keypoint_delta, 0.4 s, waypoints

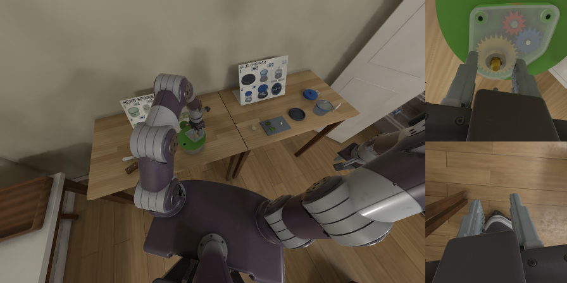R 545 556 225, 29 94 18, 54 -1 -84, 34. L -89 726 501, 0 100 0, -58 0 82, 44. Base. Camera 871, 0 86 51, 100 0 0

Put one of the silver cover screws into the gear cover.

R500500499500500500500500500 L459470482508500480493500519 B499499500
